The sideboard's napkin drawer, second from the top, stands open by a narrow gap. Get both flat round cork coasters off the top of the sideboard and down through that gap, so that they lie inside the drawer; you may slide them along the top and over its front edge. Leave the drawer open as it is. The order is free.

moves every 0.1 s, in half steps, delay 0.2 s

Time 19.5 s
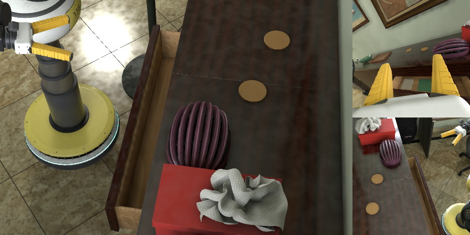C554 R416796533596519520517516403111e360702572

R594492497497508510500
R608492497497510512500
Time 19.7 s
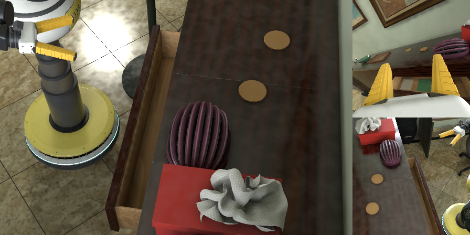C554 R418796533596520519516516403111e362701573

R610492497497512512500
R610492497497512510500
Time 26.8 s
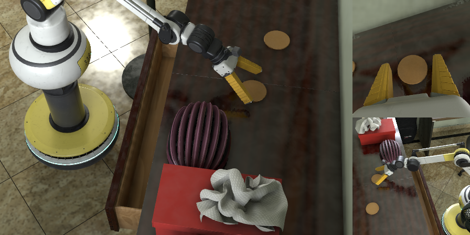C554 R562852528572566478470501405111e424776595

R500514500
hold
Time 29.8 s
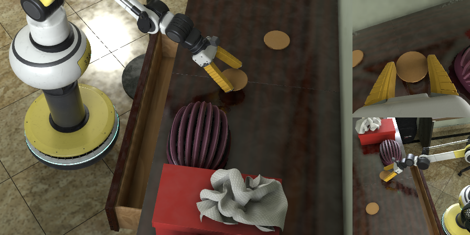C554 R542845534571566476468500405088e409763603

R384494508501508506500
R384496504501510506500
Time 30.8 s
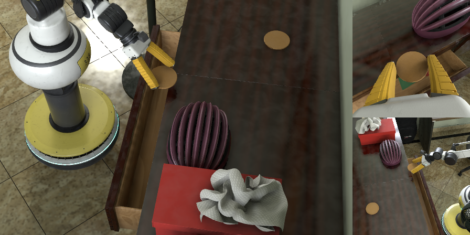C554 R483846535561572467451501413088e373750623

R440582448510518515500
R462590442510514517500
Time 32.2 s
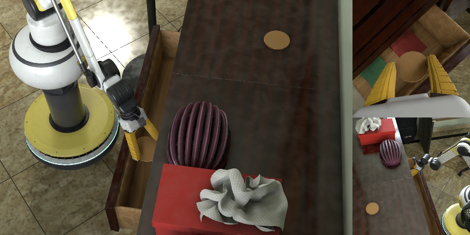C554 R470912503531591473434500425088e408778575

R518596498507498507500
R512590499507498507500
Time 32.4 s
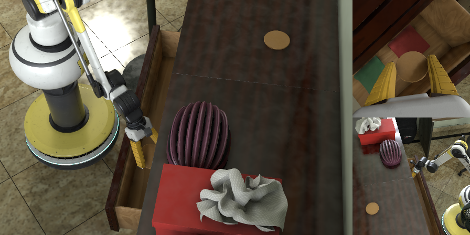C554 R473923502529592475435500424088e414787569

R508582499507498507500
R504572500505500508500
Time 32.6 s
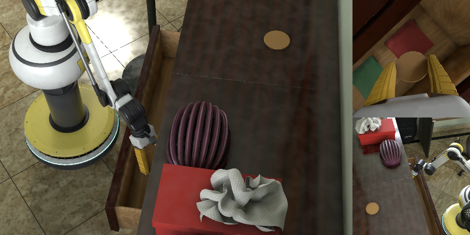C554 R475934502527594477436500424088e418795565

R502558502505500506500
R500546502504500504500
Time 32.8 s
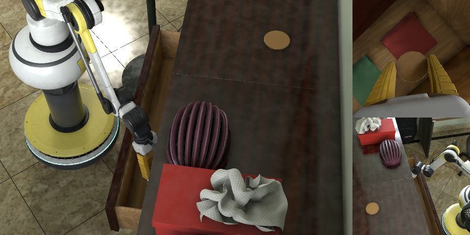C554 R476943502525595480436500423088e421802563

R500532500502500504500
R498522500502500504510
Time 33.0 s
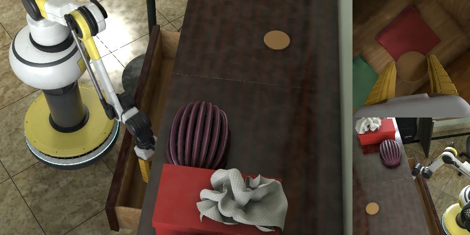C554 R476949502523596481436500423088e423808561

R500510500502500502508
R500502500500500500500
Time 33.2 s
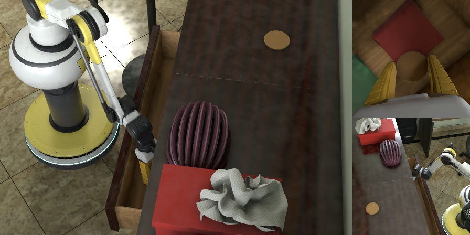C554 R476953502522596482436500423088e424811560

R500500500
hold
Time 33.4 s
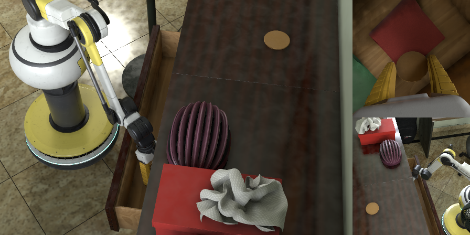C554 R476954502521596483436500423088e424813560

hold
hold
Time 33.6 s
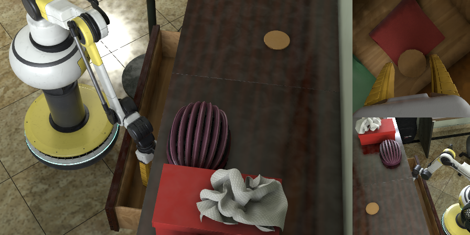C554 R476954502521596483436500423097e424812560

hold
hold
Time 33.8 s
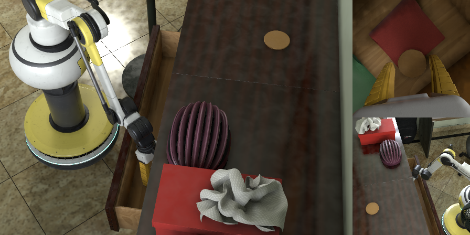C554 R476954502521596483436500423095e424812560

R502480500498500498500
R502458500498500496500
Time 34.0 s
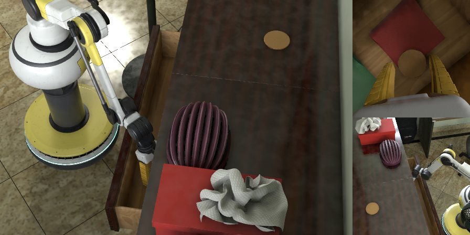C554 R476954502521596483436500423095e424812560

R500432500495500492500
R498418498493500491500
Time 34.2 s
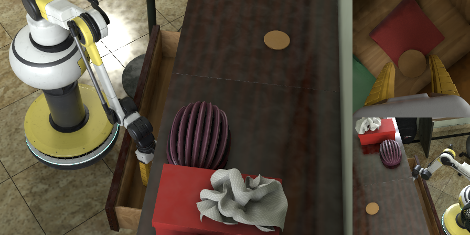C554 R476953502521596482436500423095e424811560

R494408501491500491500
R488406503493502493500
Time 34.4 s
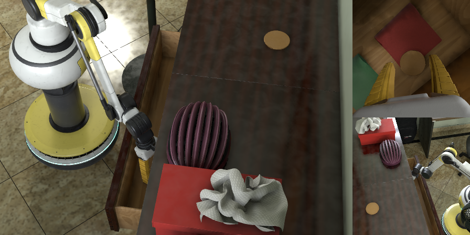C554 R476948502523596481436500423095e422806562

R482398504493502493500
R476394502493502493500
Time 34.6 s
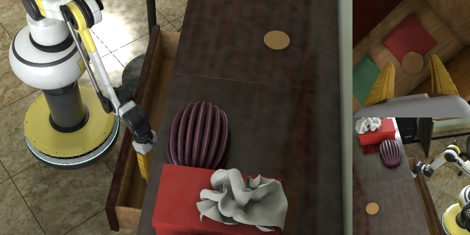C554 R476937502526594478436500423095e419798564

R470392505493504493500
R469388509493504493500
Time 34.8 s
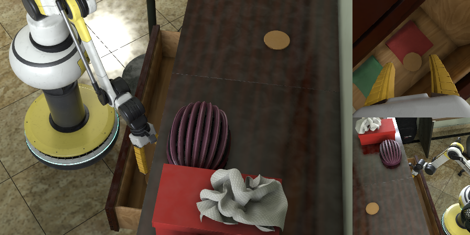C554 R474927503528593476435500424095e416789568

R472390519493502491500
R474390525491500491500
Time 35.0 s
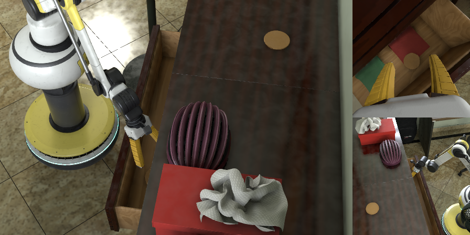C554 R471915503530592474435500424095e410780573

R479394532491500491500
R486392538491498489500
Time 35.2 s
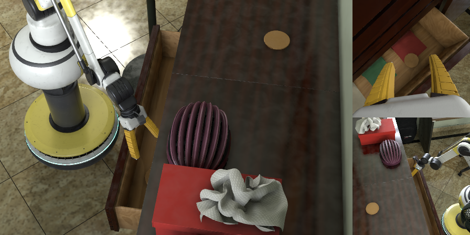C554 R468904505533590471434500425095e404772580

R490392545491496487500
R493394549489494487500
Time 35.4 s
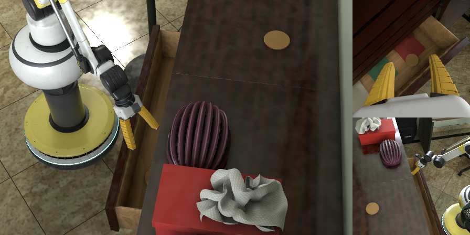C554 R466893508535588469434500425095e398764587

R501398554489492487500
R512402559489490487516
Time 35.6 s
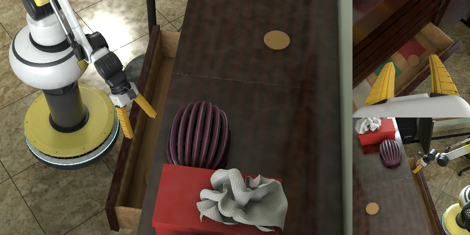C554 R465882512539586467435500424095e392758597

R530412563491486487500
R549420567491484487500
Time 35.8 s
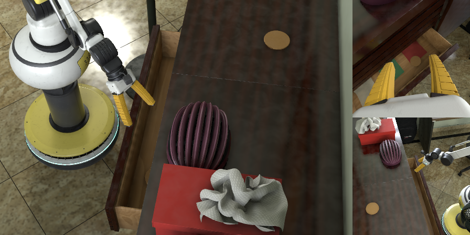C554 R465871518543583464437500422095e385754606

R567436568493480489500
R581448568495478488500
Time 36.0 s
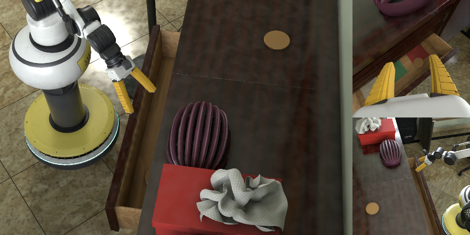C554 R467861524548580464440500420098e379751615

R589462565495478488500
R597472563497478490500
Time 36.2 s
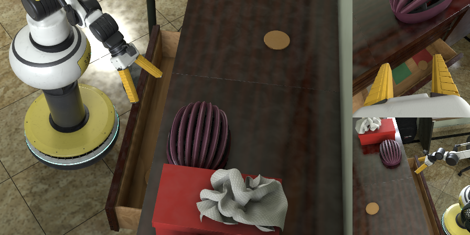C554 R474854531553577465445499416111e375750621

R601478560497478492500
R604484558497478492500
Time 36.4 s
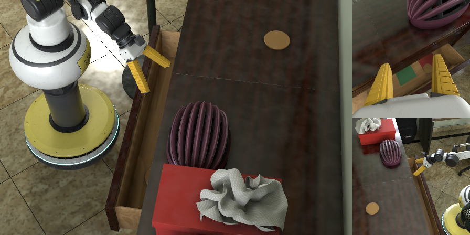C554 R482850538558575467452499412111e374750622

R606490556499478492500
R608494555499480494500
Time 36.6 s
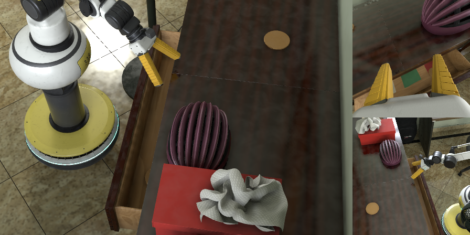C554 R492848544562573471458499409111e376750621

R608498553499480494500
R608500555499482494500
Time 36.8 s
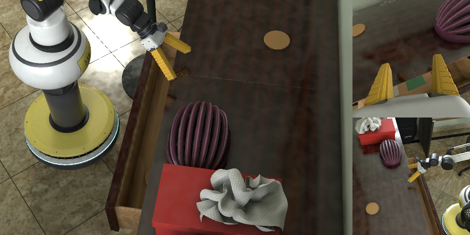C554 R503847550565571475465499406111e381751619

R608502553499482494500
R608502551500484496500
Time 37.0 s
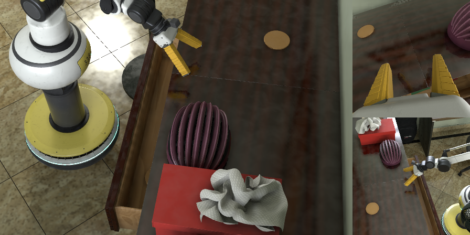C554 R514846555568570479471499404111e386752617

R607502549502484496500
R612504551502486496500
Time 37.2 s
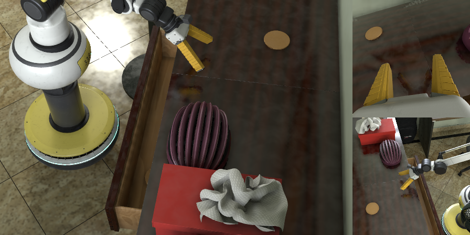C554 R524846561570569482476499403111e392754616

R609504549499486494500
R609504549500486496500
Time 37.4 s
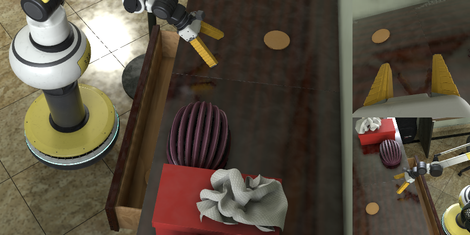C554 R535846566571569486481499402111e399756614

R607506546502488496500
R609508545502488496500
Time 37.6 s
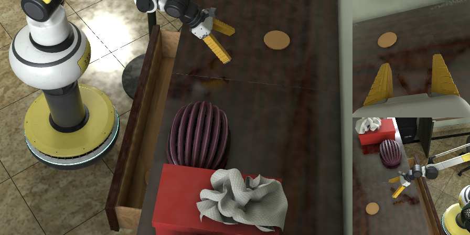C554 R544847570572568488485500401111e406759613

R609508545500490496500
R609508543500490496500
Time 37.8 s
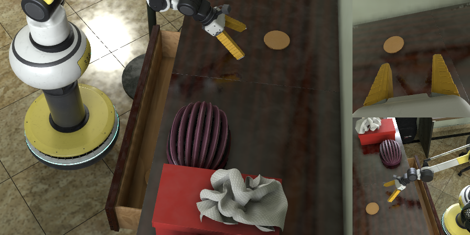C554 R558847576574567493490500400111e414763613

R601510540500492498500
R584508532500492498500
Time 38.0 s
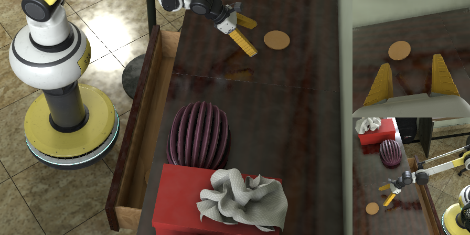C554 R568848580574567495494500400111e421768612

R567508525
R548506515
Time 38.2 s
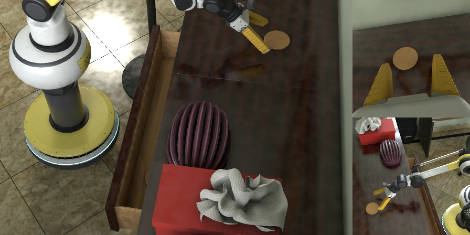C554 R579849584575567497497500400111e428773612

R525504508500498498500
R511502505
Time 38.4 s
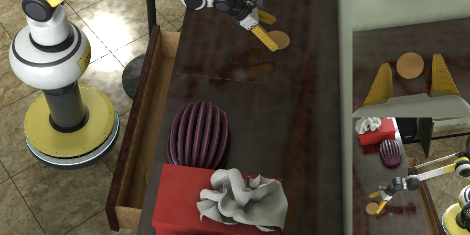C554 R586850587575567499499500400111e434778612

hold
hold
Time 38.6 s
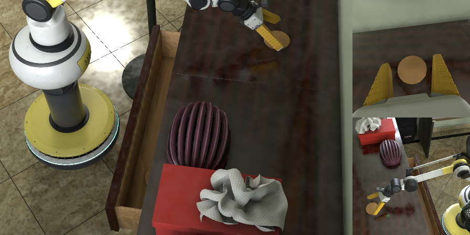C554 R589850588575566499499500400111e436781612

hold
R496514504
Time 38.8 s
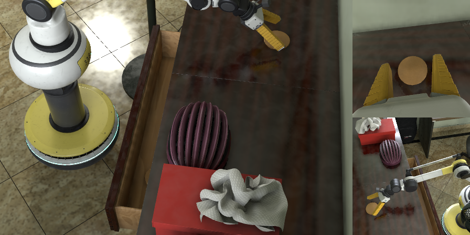C554 R590850589575566500500500400111e436781612

R495526507
R497528506
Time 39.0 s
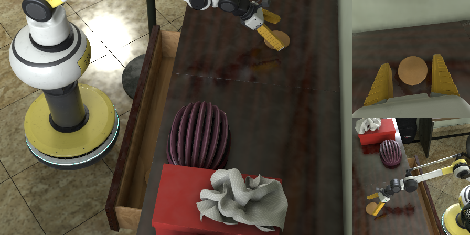C554 R590850589575566500500500400111e436781612

R498522502
R500512500
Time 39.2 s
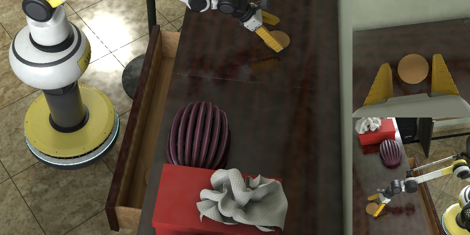C554 R589854589575566500500500400111e436781613

hold
hold
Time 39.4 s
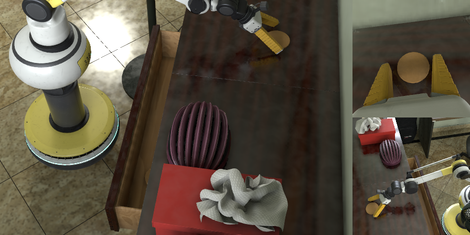C554 R589856590575566500500500400111e437781613

R500500500500500500471
hold
hold
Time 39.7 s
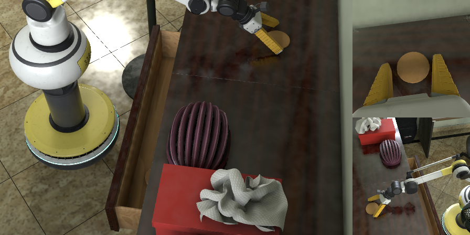C554 R589856590575566500500500400111e437782613

hold
hold
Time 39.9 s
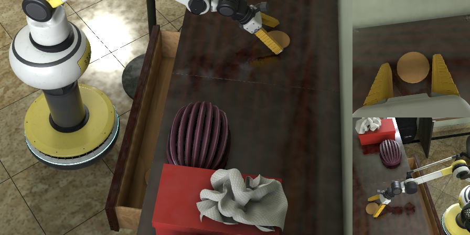C554 R589856590575566500500500400111e437782613

hold
R500498500
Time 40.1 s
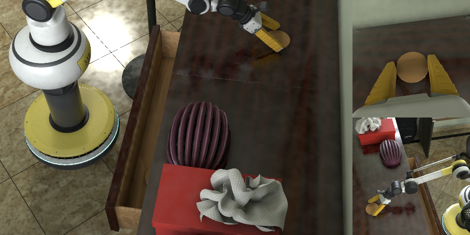C554 R589856590575566500500500400088e437782613

R500490500500500500493
R500480500500500500504
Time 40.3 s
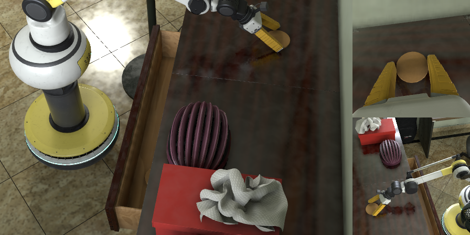C554 R589856590575566500500500400088e437782613

R500468500
R500464500
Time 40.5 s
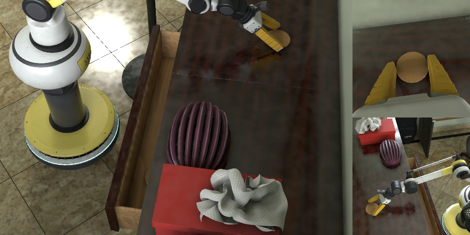C554 R589855590575566500500500400088e437781613

R500474500
hold
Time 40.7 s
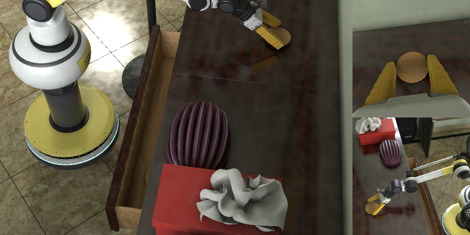C554 R589851590575566500500500400088e436781613

hold
hold
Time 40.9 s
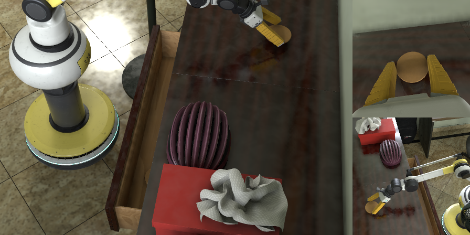C554 R589849590575566500500500400088e435780613

hold
hold
R479496490
